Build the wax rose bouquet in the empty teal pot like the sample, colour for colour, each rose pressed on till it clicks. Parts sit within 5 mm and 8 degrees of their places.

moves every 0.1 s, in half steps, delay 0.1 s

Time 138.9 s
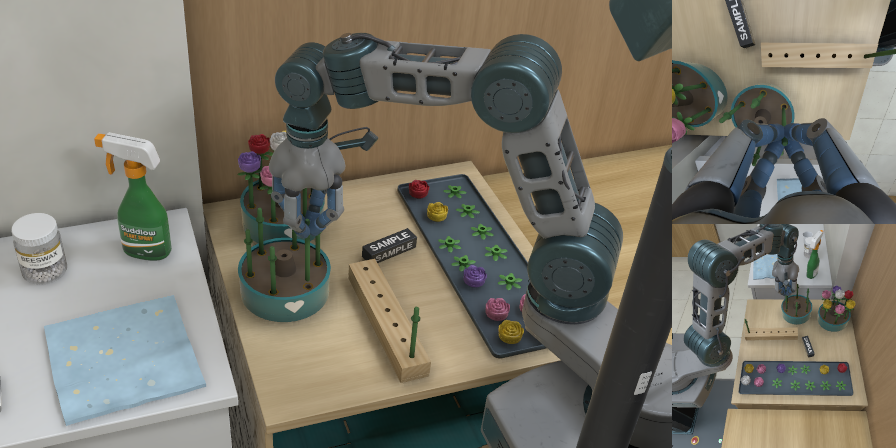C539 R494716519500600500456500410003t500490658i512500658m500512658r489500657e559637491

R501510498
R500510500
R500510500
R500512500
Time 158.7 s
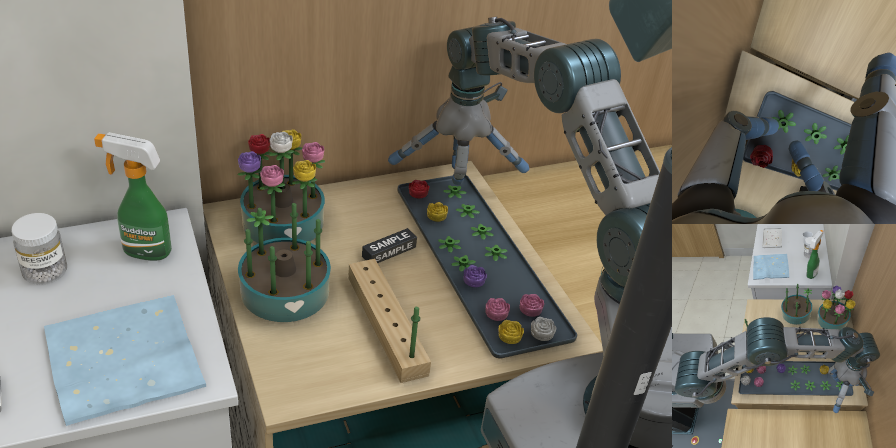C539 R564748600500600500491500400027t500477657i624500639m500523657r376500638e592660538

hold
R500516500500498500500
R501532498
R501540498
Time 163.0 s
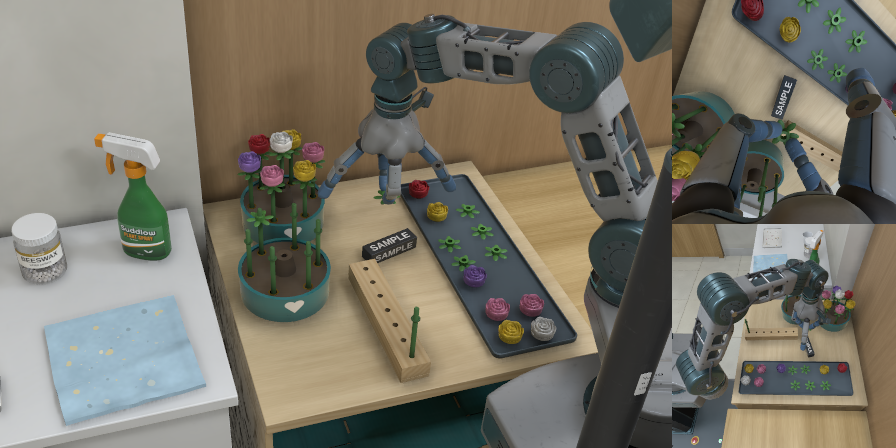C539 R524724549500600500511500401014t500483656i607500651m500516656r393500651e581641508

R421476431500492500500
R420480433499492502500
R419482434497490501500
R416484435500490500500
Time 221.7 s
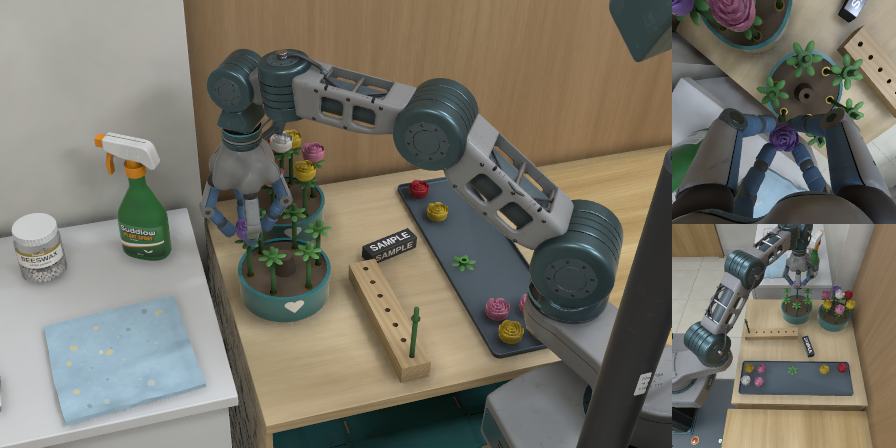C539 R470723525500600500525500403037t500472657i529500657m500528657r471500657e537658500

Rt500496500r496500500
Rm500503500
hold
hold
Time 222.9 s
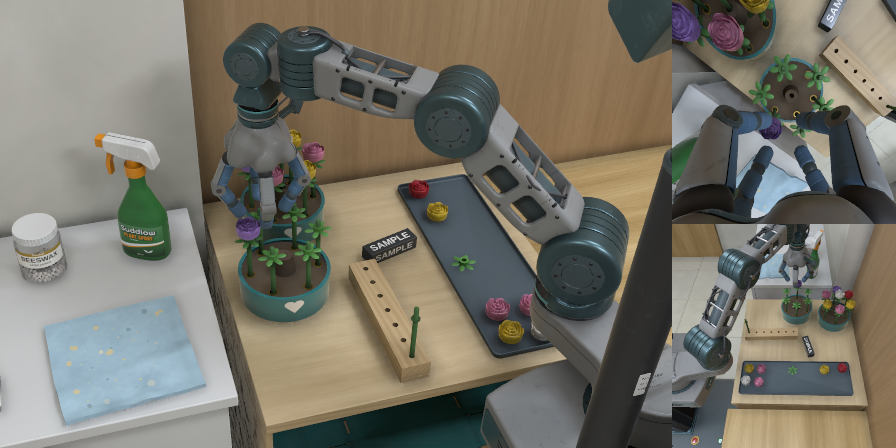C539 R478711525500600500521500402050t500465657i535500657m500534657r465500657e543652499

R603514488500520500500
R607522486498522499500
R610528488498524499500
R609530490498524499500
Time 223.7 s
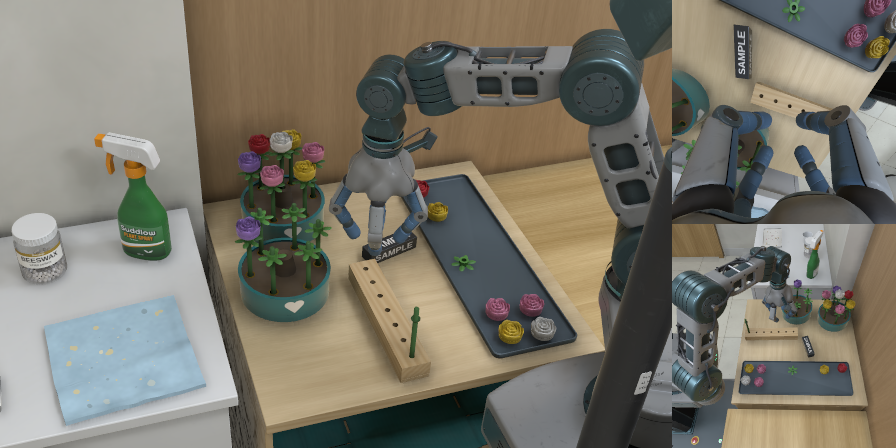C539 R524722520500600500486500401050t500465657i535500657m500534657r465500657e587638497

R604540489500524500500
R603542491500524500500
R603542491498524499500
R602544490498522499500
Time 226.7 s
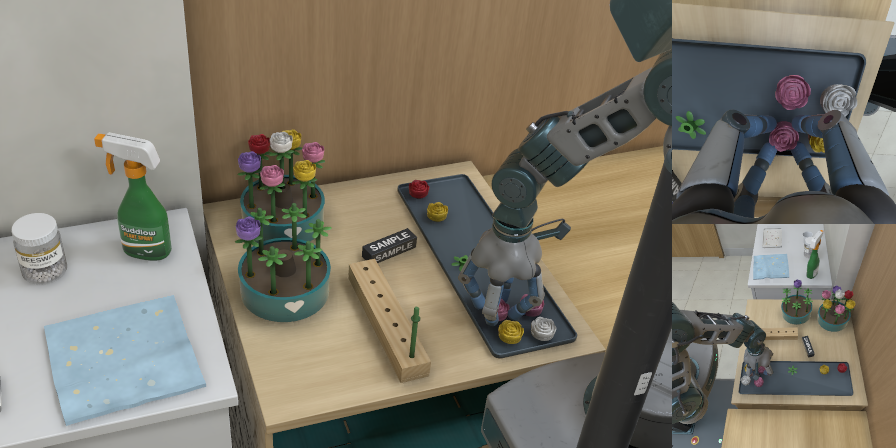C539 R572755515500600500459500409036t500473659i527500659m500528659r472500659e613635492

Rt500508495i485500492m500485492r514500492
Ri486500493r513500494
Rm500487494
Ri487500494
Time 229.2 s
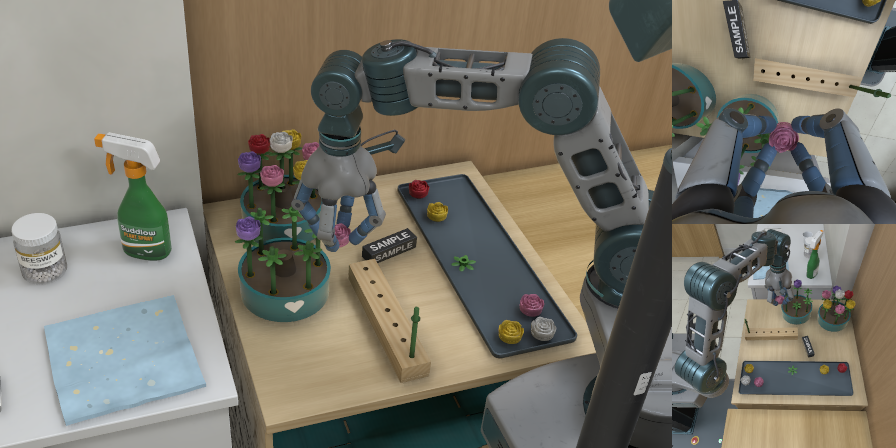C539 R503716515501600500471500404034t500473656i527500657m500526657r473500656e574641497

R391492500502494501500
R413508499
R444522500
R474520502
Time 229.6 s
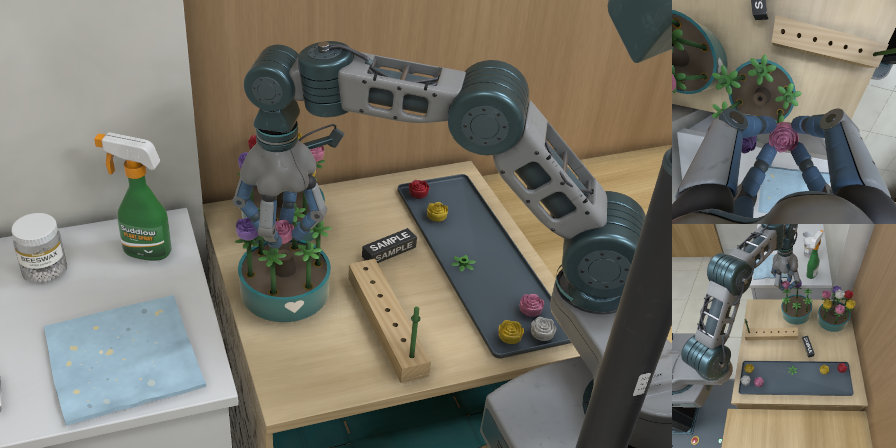C539 R482716515501600500474500403034t500473656i527500657m500526657r473500656e553649497

R492508502
hold
hold
hold
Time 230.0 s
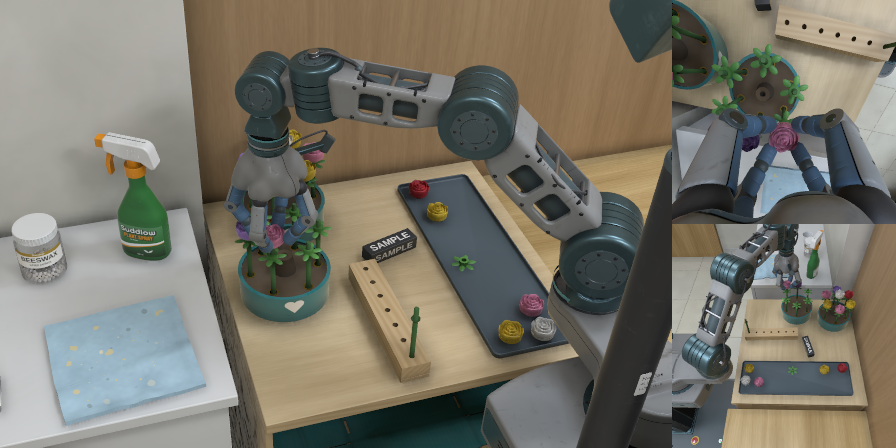C539 R480718515500600500474500404034t500473656i527500657m500526657r473500656e550652497

R500502500
R498504499
R498508499
R498510499
R500512500
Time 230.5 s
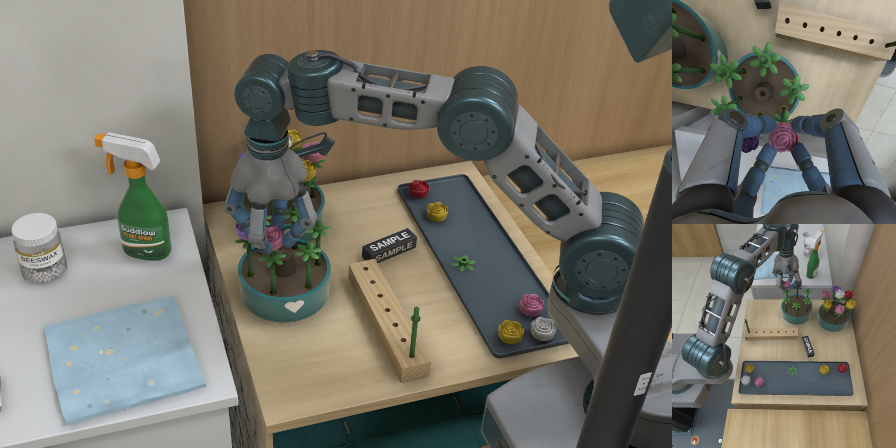C539 R480719515500600500474500404034t500473656i527500657m500526657r473500656e550652497

R502512501
R502510501
R500506500
R498504499
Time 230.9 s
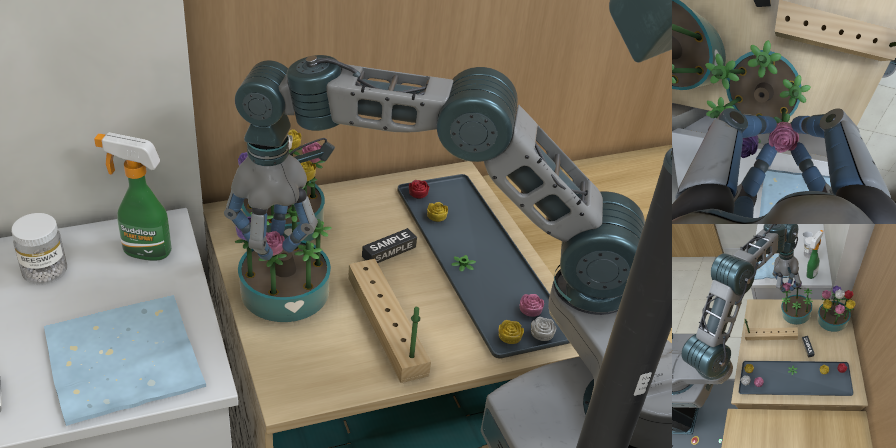C539 R480722515500600500474500403034t500473656i527500657m500526657r473500656e549652497

R497506501
R500508500
R502510501
R502512501
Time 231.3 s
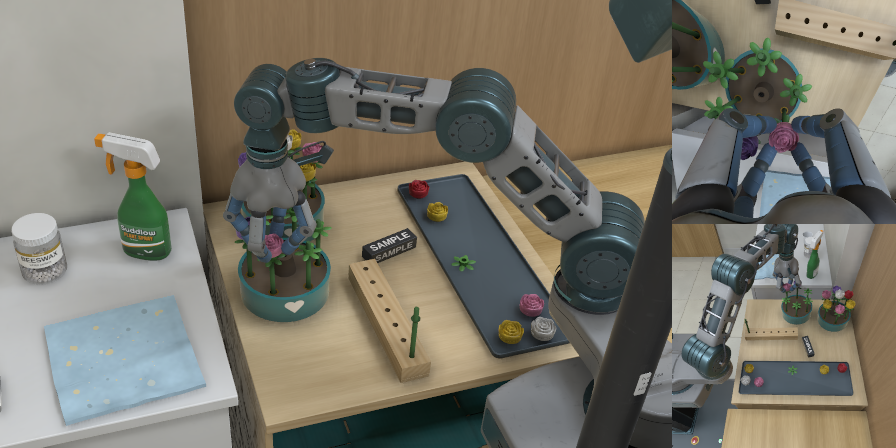C539 R479723515500600500474500403034t500473656i527500657m500526657r473500656e549653497

R500514500
hold
R500500500500500500500
hold
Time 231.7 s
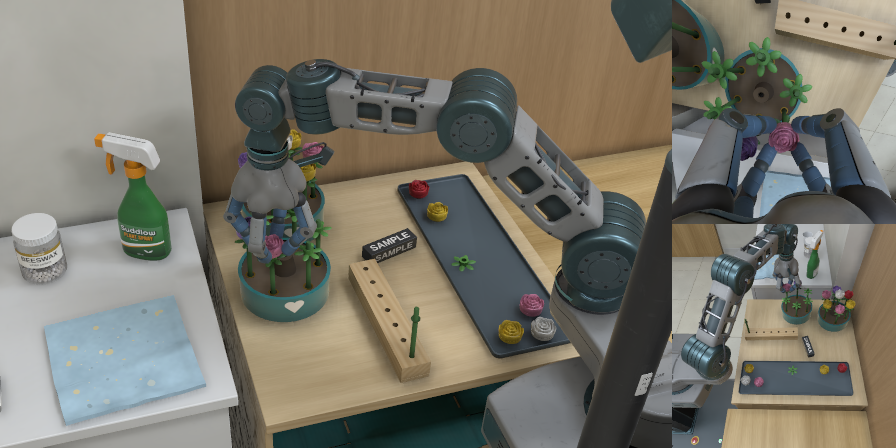C539 R479723515500600500474500404034t500473656i527500656m500526656r473500656e549653497

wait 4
Rt500507497i488499495r512499495
Rt500503499i494500498m500494498r506500498
R502502501498500499500t500499500i501500500m500501500r499500500
Rt500498500i502500500m500502500r498500500
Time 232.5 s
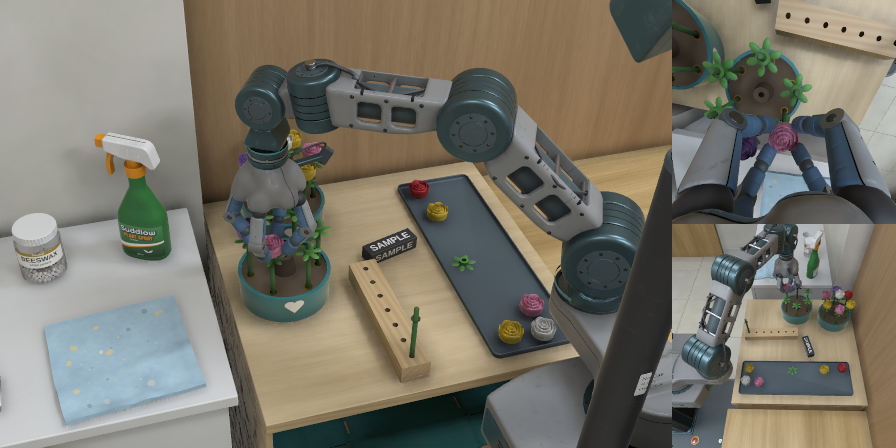C539 R479723515500600500474500403035t500473656i527500656m500527657r473500656e549652497

Rt500496500i504500500m500504500r496500500
hold
R500500500m500503500
Rt500498500i502500500m500503500r498500500
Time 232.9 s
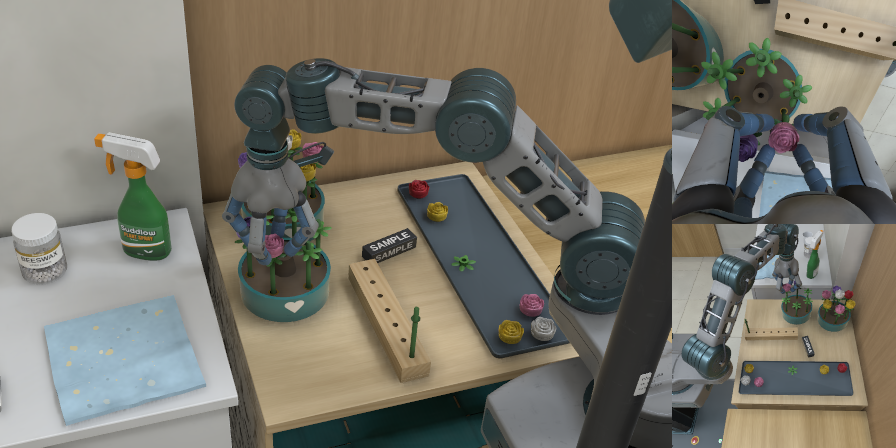C539 R480723515500600500474500403043t500469656i531500657m500531657r469500657e549653498

Rt500498501i502500501r498500501
Rt500498501i502500501m500502501
hold
Ri501500500r499500500
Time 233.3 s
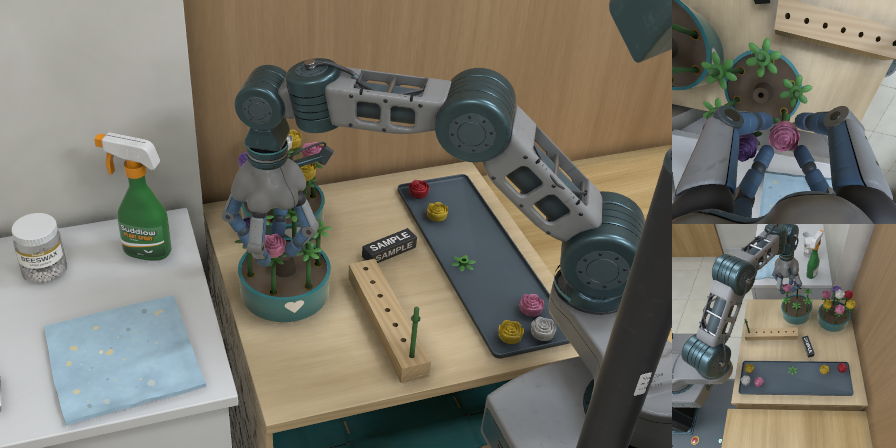C539 R479723515500600500474500403048t500467657i533500657m500533657r467500657e549653498

hold
Rt500499500i501500500m500501500
R500494500
R500484500
R500472500
R500464500
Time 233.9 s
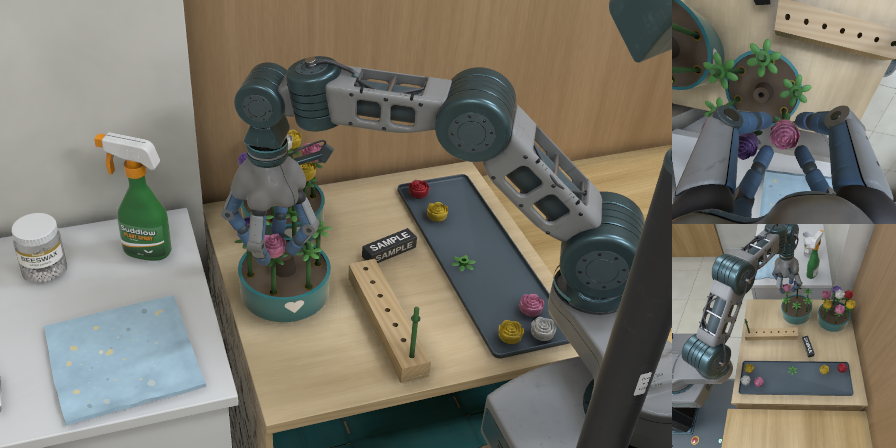C539 R480722515500600500474500404050t500465657i534500657m500535658r466500657e549652497

R514462515
R537466542500502500500
R557480569500504500500
R566500580500506500500
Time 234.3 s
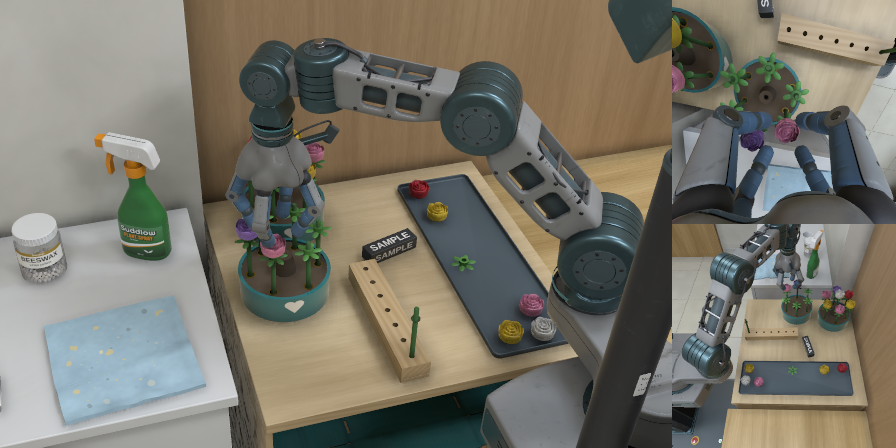C539 R483714519500600500473500404051t500465657i534500657m500535658r466500657e552650499

R569516584500506500500
R570522585500506500500
R570526585500506500500
R571528583500508500500
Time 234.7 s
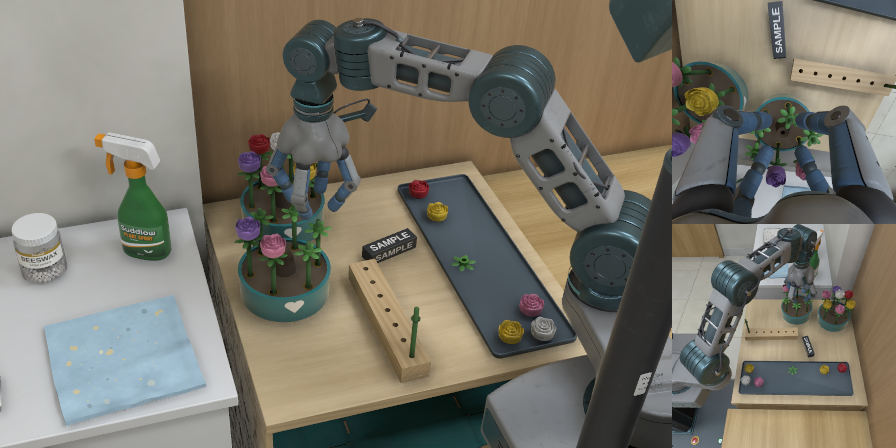C539 R497716537500600500469500405051t500465657i534500657m500535658r466500657e563648506

R570530582500508500500
R570532582500508500500
R567534583500506500500
R567534583503506499500
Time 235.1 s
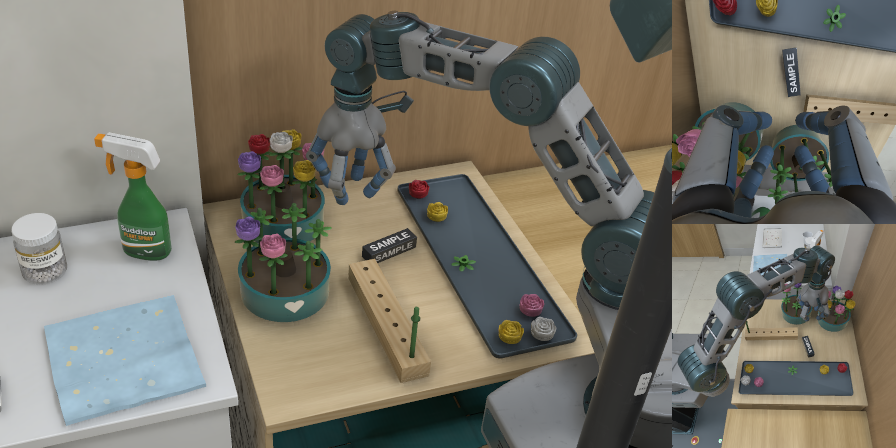C539 R512723555500600499464499407051t500465657i534500657m500535658r466500657e571649514

R568536581501508498500e530522538
R568538581500508500500e529526542
R568540581500508500500e528526541
R566540580502506501500e524526543
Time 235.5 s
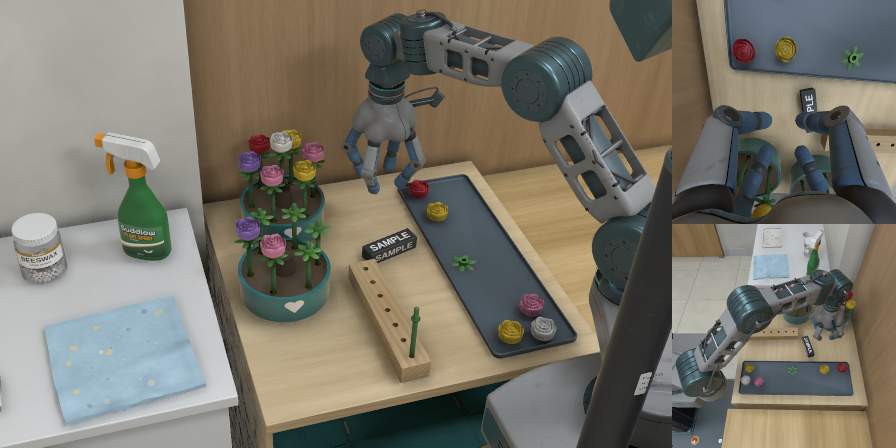C539 R525730570500600499460500408051t500465657i534500657m500535658r466500657e577653523

R565540579502506501500e524532543
R565544579502506501500
R555542565
R539534546
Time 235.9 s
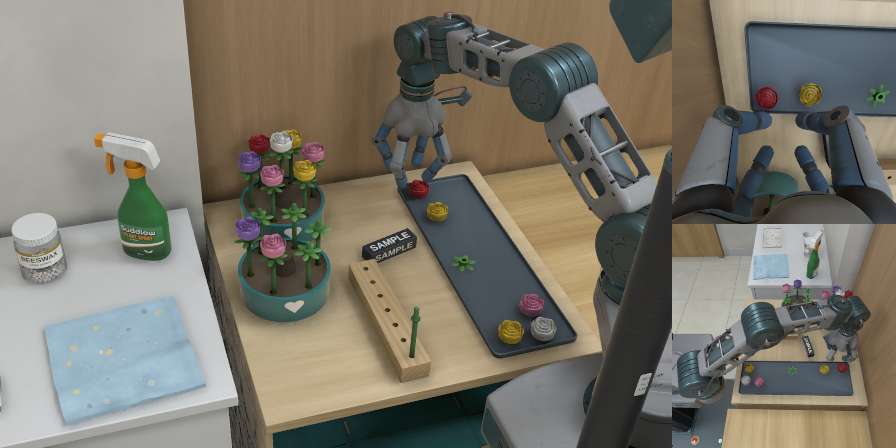C539 R541740590500600499455499411051t500465657i534500657m500535658r466500657e582661532

R521522526501500498500
R508510510
hold
hold
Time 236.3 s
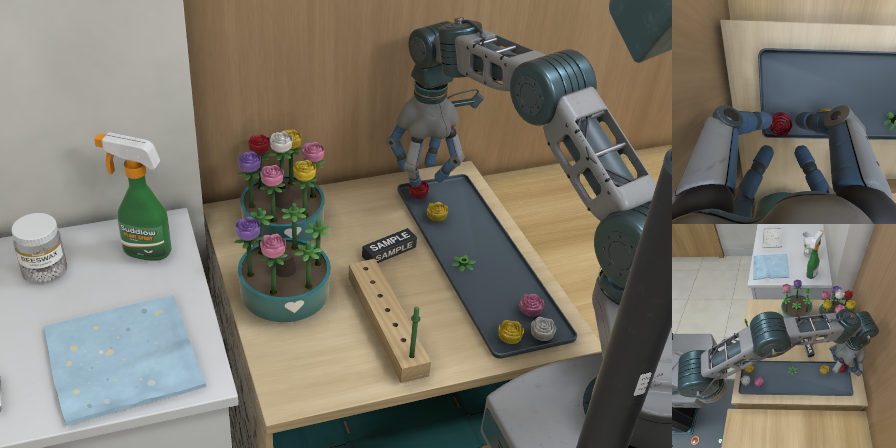C539 R547745597500600499455500411051t500465657i534500657m500535658r466500657e583665537

R500502500500502500500
R495516504500506500500
R491532506500510500500
R492542504500508500500
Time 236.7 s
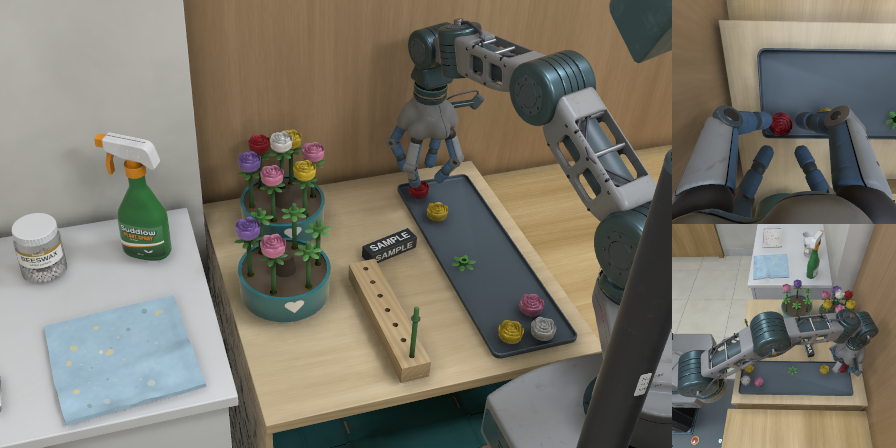C539 R546746597500600500453500412051t500465657i534500657m500535658r466500657e583666537

R497542501
R500530500
R500518500
R500508500
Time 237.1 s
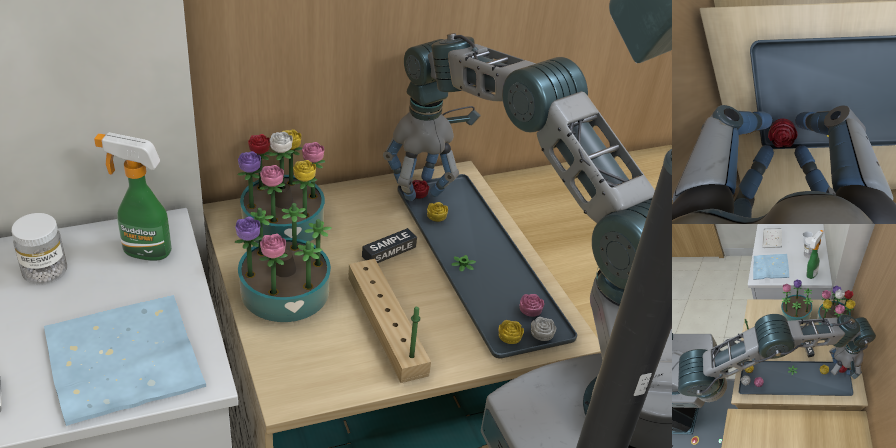C539 R545755597500600499450500414051t500465657i534500657m500535658r466500657e581669538

hold
hold
Rt500512500i488500500m500488500r512500500
R500500500
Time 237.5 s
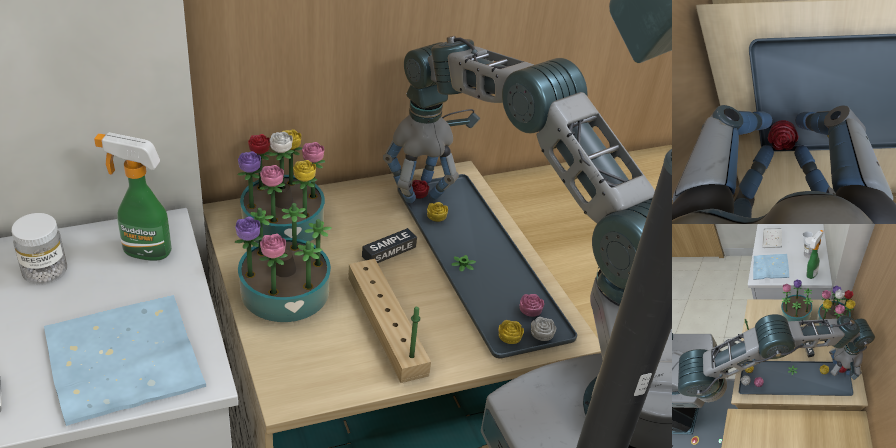C539 R545755597500600500450500414050t500465657i534500657m500535658r466500657e581669539

Rt500511500i489500500m500488500r512500500
Rt500501498i496500497m500496497r504500497
Rt500505496i490500494m500490494r510500494
Rt500508495i484500492m500485492r515500492
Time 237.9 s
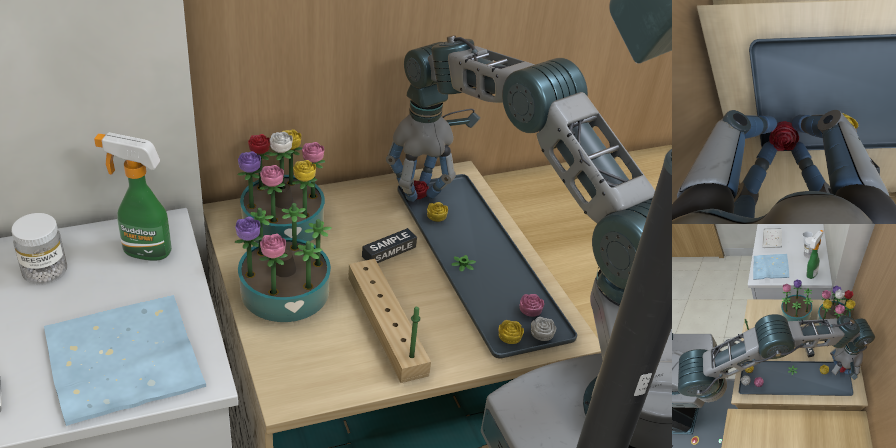C539 R545755597500600500450500414036t500473659i528500659m500528659r472500659e581669539

Ri485500493m500486493r514500493
Rm500487494
Ri486500494r513500494
hold
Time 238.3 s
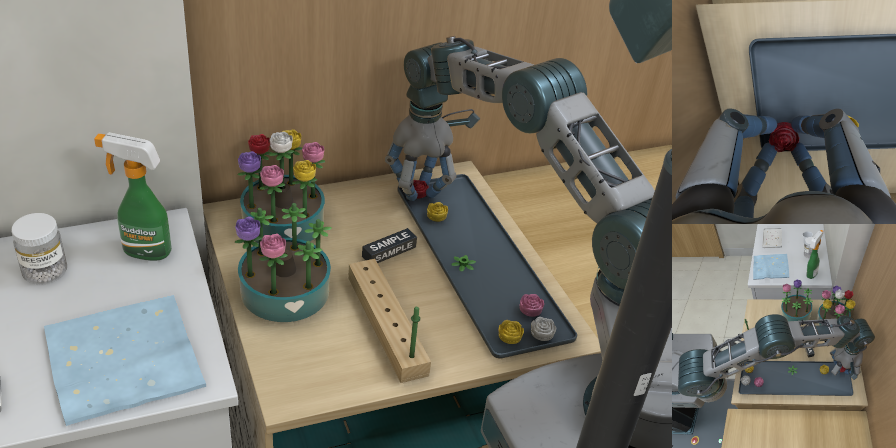C539 R545756597500600500450500414034t500474657i527500657m500527657r473500657e581670539

hold
R500488500
R500476500
R500466500
R499460494
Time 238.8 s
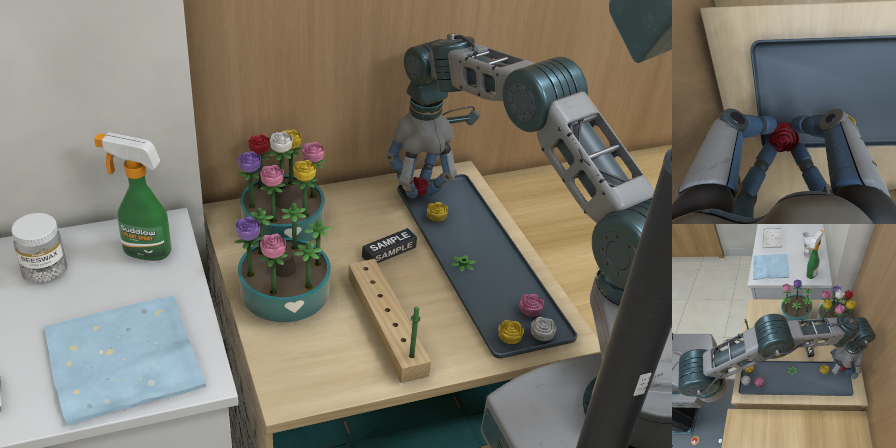C539 R545753597500600500450500414034t500474657i527500657m500527657r473500657e582668538

R490454469500502500500
R479452439500504500500
R468452420500506500500
R461456415500506500500
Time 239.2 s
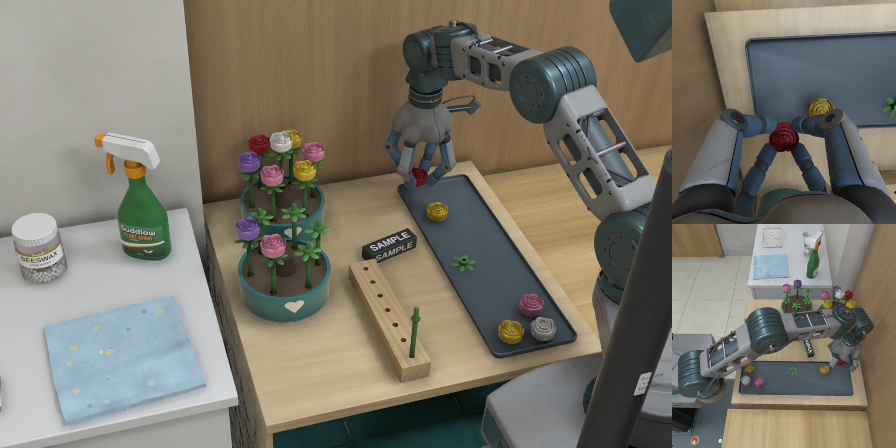C539 R543744591500600500449500414034t500474657i527500657m500527657r473500657e583661533

R454456415498508499500
R447456418498508499500
R441458420498508499500
R436460424498508499500e480484462
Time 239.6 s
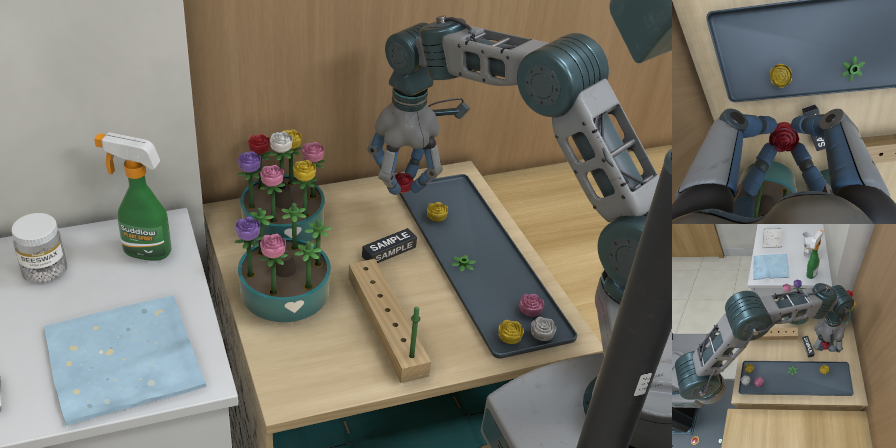C539 R534734573500600501444500417034t500474657i527500657m500527657r473500657e582651522

R431460428499508502500
R427462433499508502500
R421464438498510499500
R415464444498510499500
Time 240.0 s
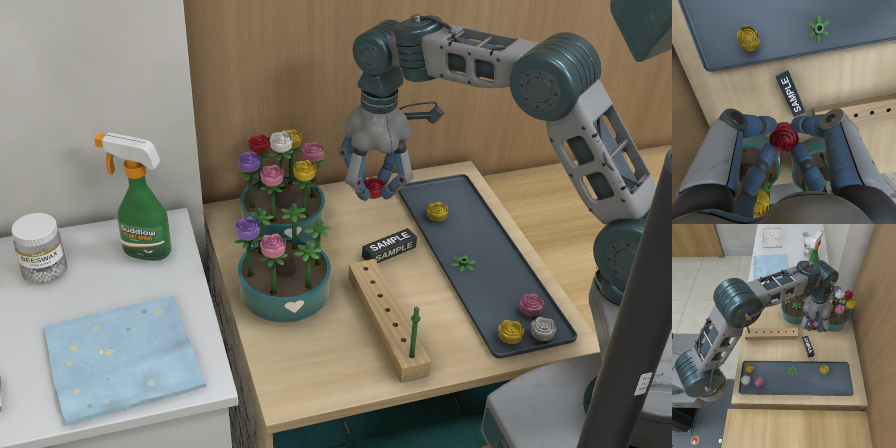C539 R519726557500600500439500421034t500474657i527500657m500527657r473500657e576648514

R413466450500508500500
R410470455500508500500
R405474461500508500500
R402478466500508500500
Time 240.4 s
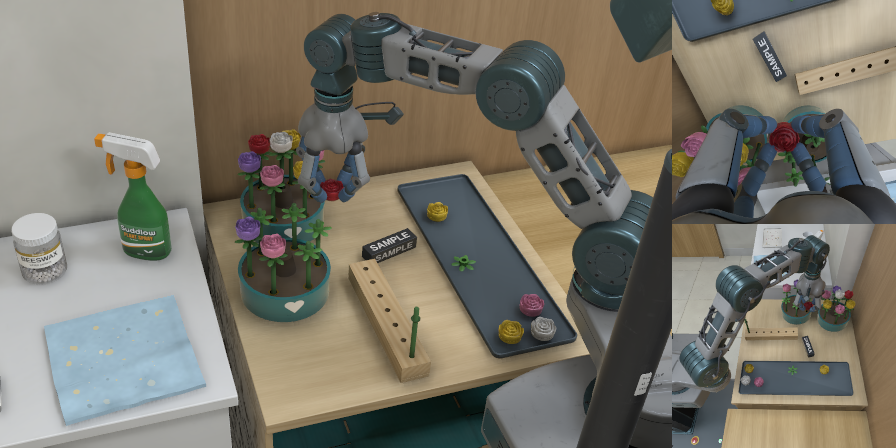C539 R501718546500600500433500426034t500474657i527500657m500527657r473500657e563649510

R401486475500506500500e407554494
R403496482500506500500e405574500
R426512491e427562501
R455522495e455538498
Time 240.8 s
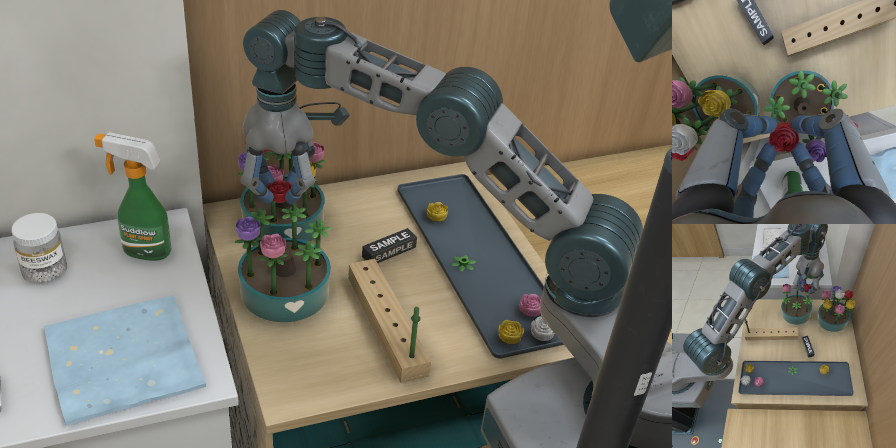C539 R479715540501600500429500429034t500474657i527500657m500527657r473500657e543660508

R480516501e481518499
Re494506501
R501498503501500503500
hold
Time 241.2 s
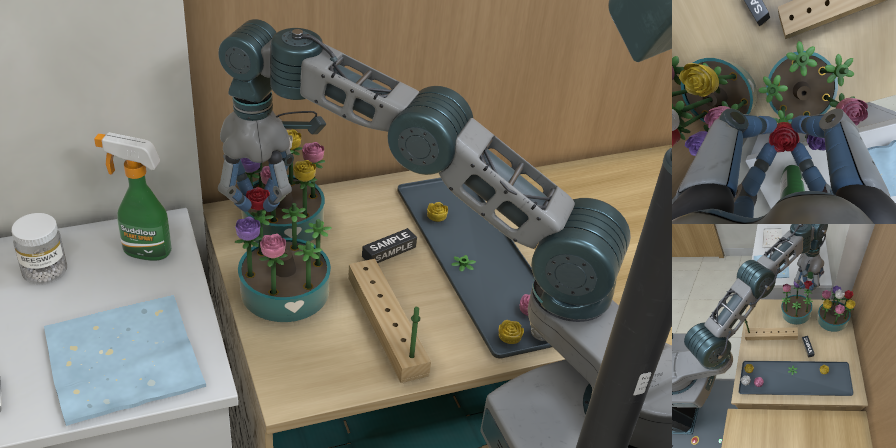C539 R473718539501600500429500429034t500474657i527500657m500527657r473500657e536666508

hold
hold
R500502500
R503506499
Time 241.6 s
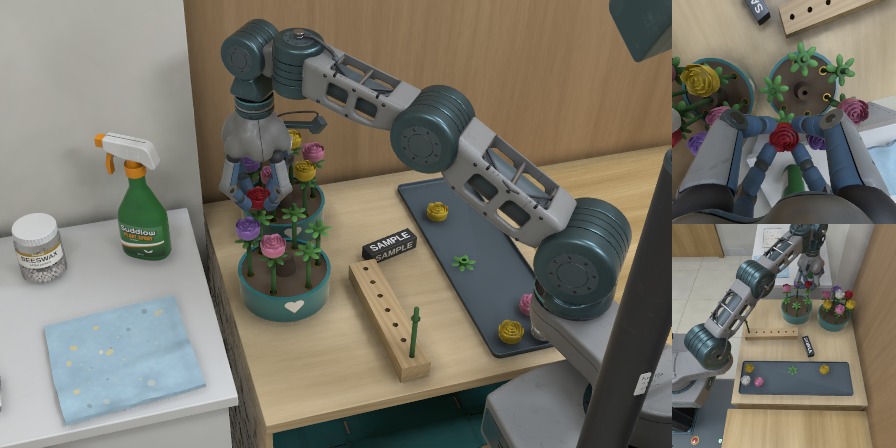C539 R473718539500600500429500430034t500474657i527500657m500527657r473500657e537665508

R501510498
R500510500
R500510500
R502512501
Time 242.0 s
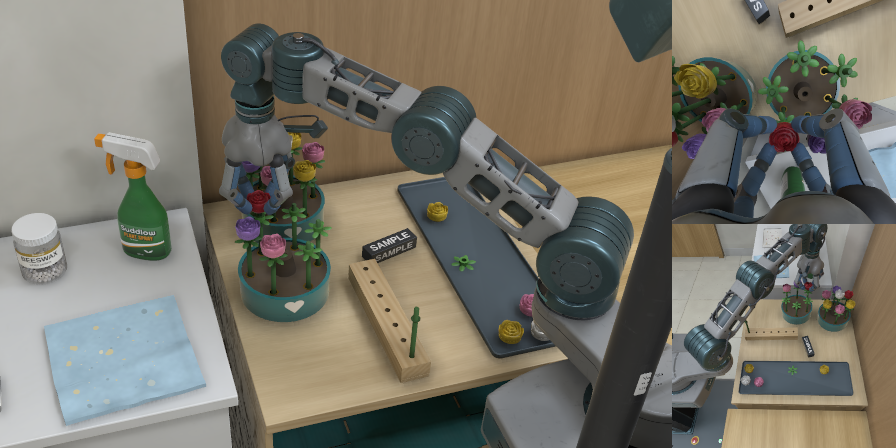C539 R473720539500600500429500430034t500474657i527500657m500527657r473500657e537665508

R502510501
R500506500i486499494r513499495
R498504499
R500506500
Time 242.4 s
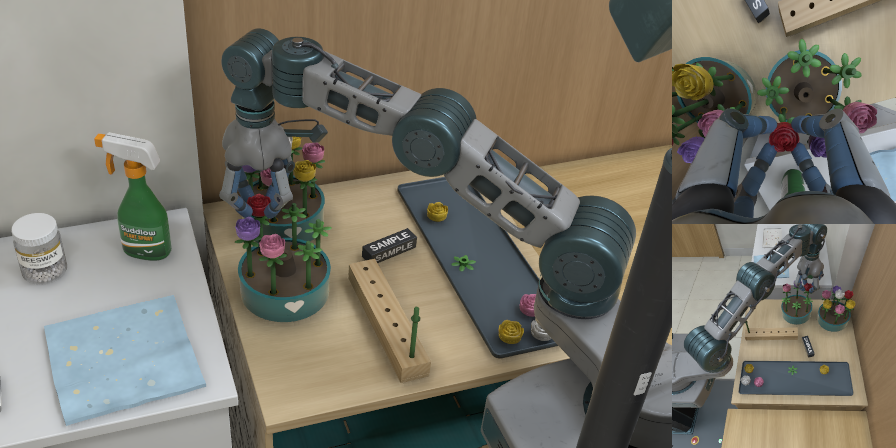C539 R473722539500600500429500429034t500474657i527500657m500527657r473500657e538666508

R502508501i486499493r513499494
R500510500
R498514499
R500514500t500507497i486499494r513499495
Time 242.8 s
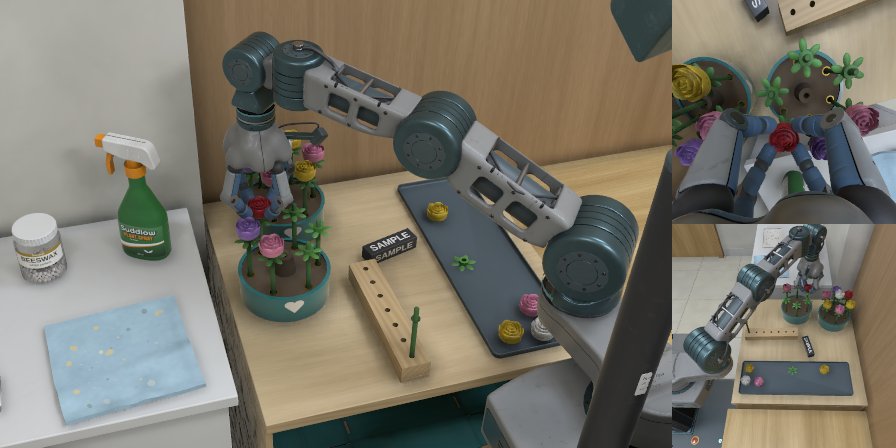C539 R473723539499600500429500429034t500474656i527500656m500527657r473500656e538668508

Re505500513
R500500500
hold
Ri486499495r513499495
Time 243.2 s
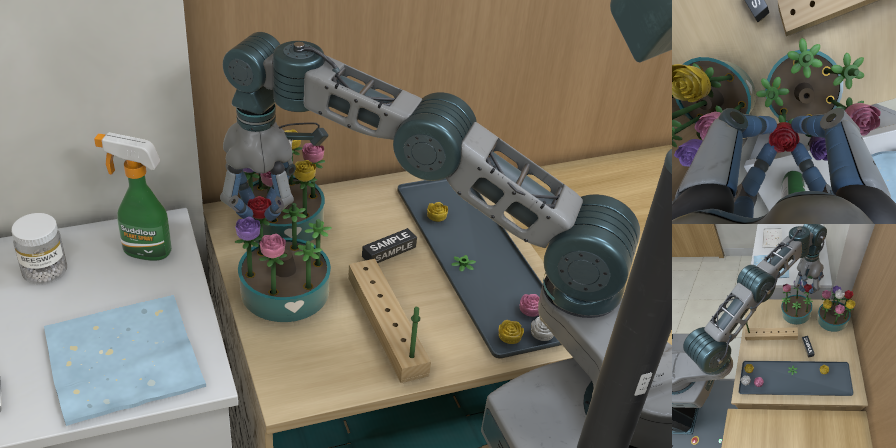C539 R473723539499600500429500430034t500474656i527500656m500527657r473500656e538669509

R500502500i486499495r513499495
Ri486499494r513499494
Ri486499494r513499495
Ri486499494r513499495
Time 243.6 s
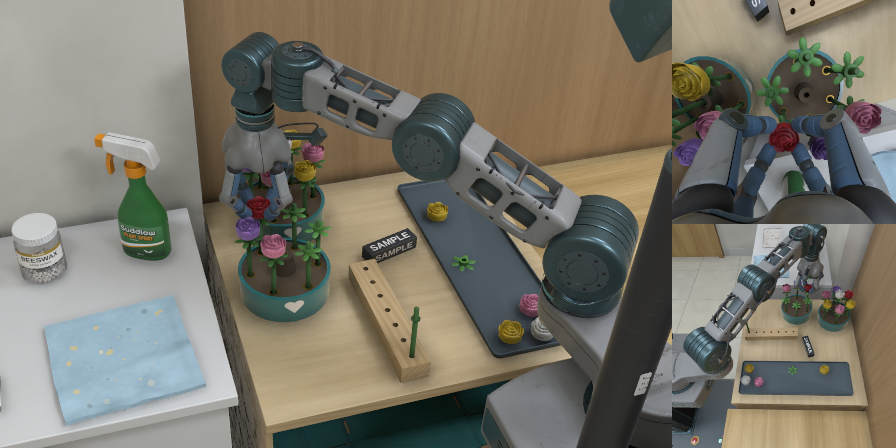C539 R473723539500600500429500429034t500474656i527500657m500527657r473500656e538669508

Ri486499494r513499495
Rt500506498i488499495m500489496r512499496
R502502501t500502499i495499498m500495498r505499498
Rt500499500i501500500m500501500r499500500
Rt500497500i503500500m500503500r497500500
Rt500496500i504500500m500504500r496500500
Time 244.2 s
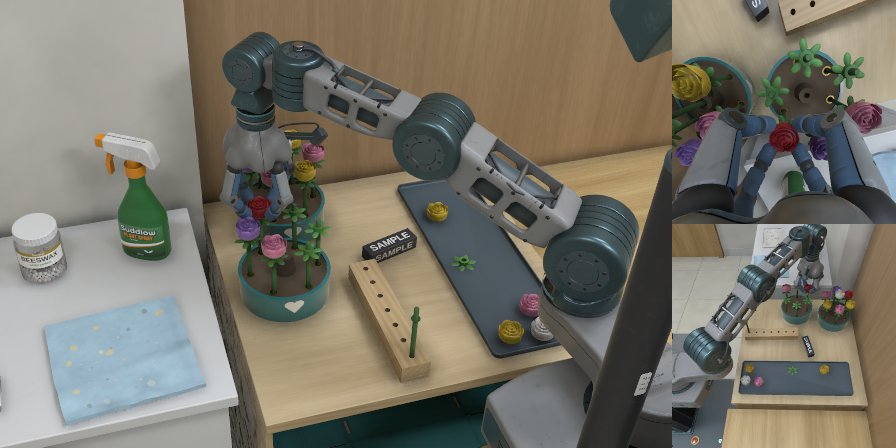C539 R473723539500600500429500430036t500473656i528500657m500528657r472500657e538669509

hold
Rt500498500i503500500m500503500
Rt500498500r498500500
Rt500498501i502500501m500502501
Rt500498501r498500501
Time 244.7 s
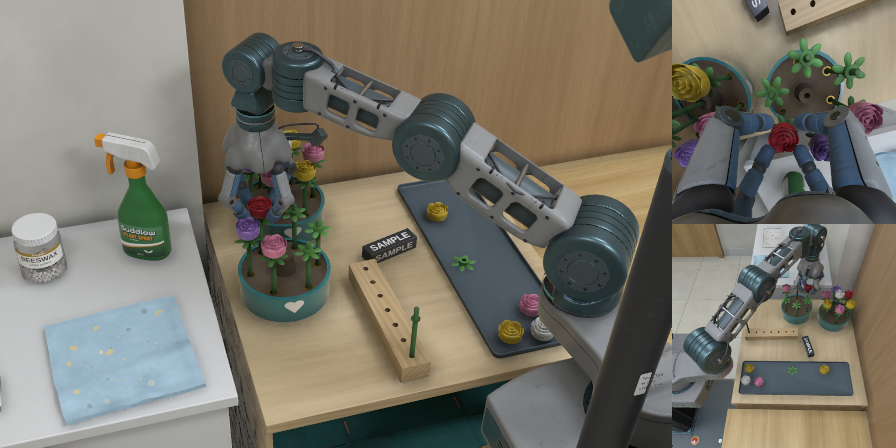C539 R473723539500600500429500430045t500468656i532500657m500532657r468500657e538669509

hold
Ri501500500m500501500
hold
hold
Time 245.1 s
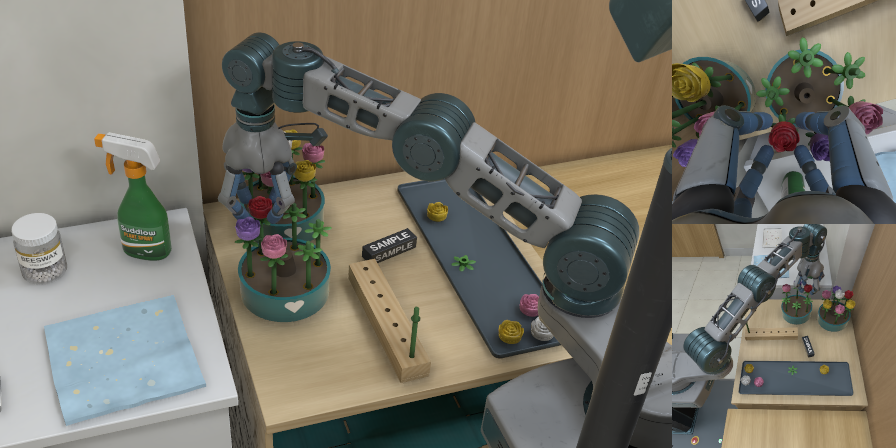C539 R473723539500600500429500430049t500466657i534500658m500534658r466500658e538669509

hold
R500490500t500499500r499500500
R500478500
R500468500
R507464500e500464490
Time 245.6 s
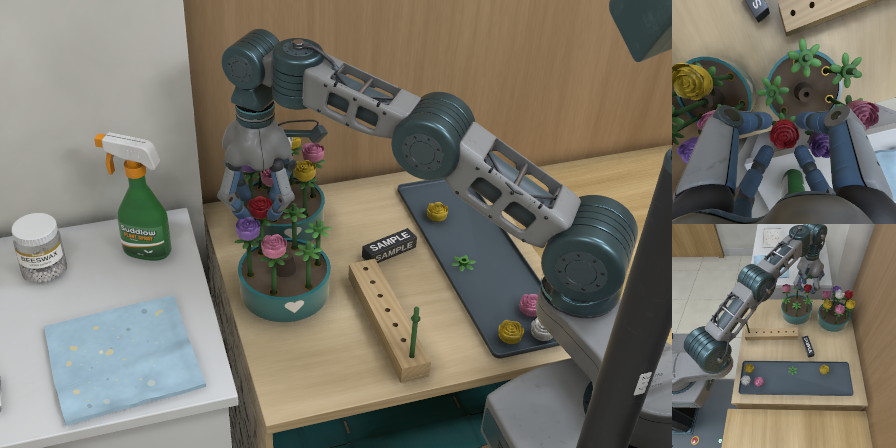C539 R473721539500600500429500429050t500466657i534500657m500534658r465500658e538668508

R535464505e532444493
R566470509500498500500e566426497
R595488521500496500500e589426505
R602508524500494500500
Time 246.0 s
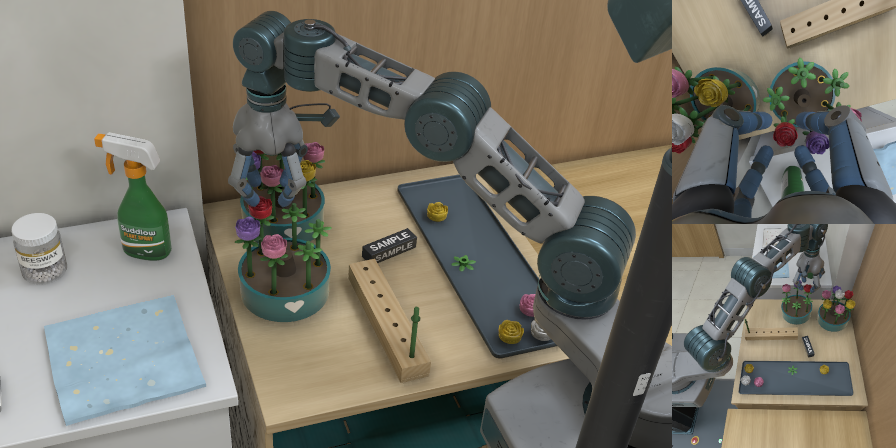C539 R480714540500600500429500429050t500465657i534500657m500534658r465500658e544657507

R603524527498494499500
R603528534498494499500
R599532539498494499500
R598536541500494500500
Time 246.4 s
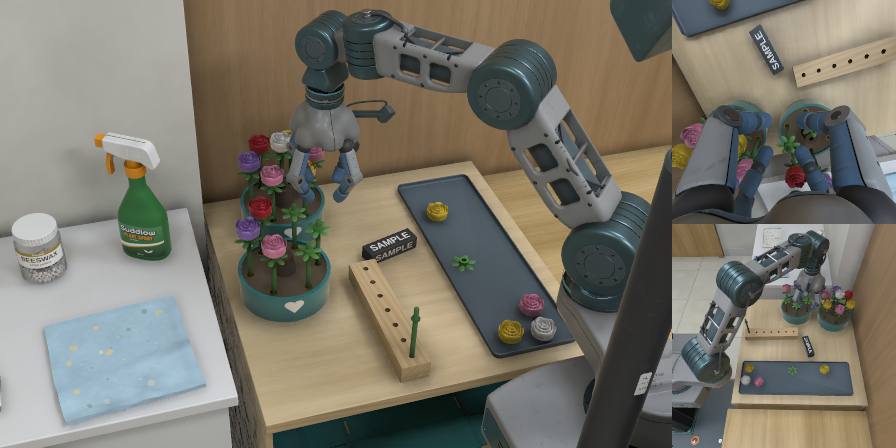C539 R502718547500600500433500426050t500465657i534500657m500534658r465500658e564647509

R596538544500494500500
R592538549500494500500
R589540551498494499500
R586542555499494497500
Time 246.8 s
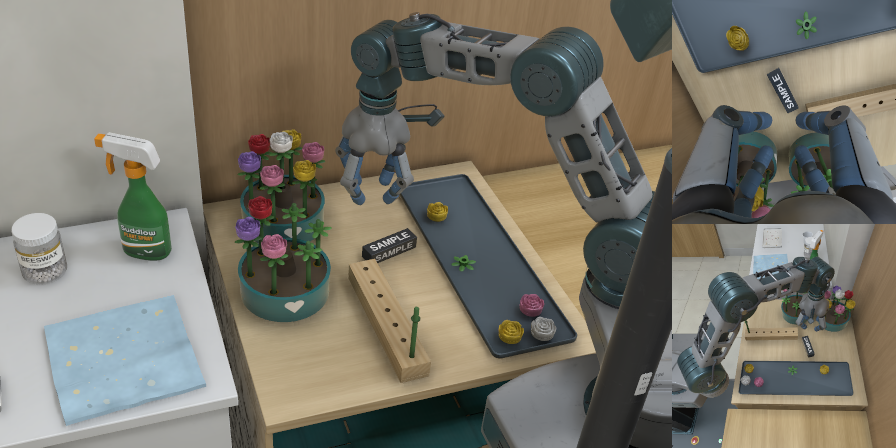C539 R523726556499600500436500423050t500465657i534500657m500534658r465500658e578644513

R584544558501496498500
R581544558500496500500
R577546561500496500500
R569548562502496501500
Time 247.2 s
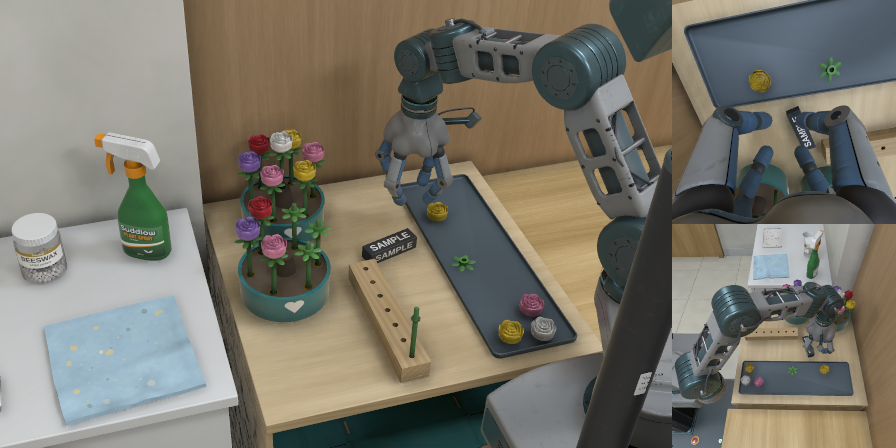C539 R541735569500600499439500421050t500465657i534500657m500534658r465500658e586646519

R553542551
R535532534
R515516517
R504506505501500498500
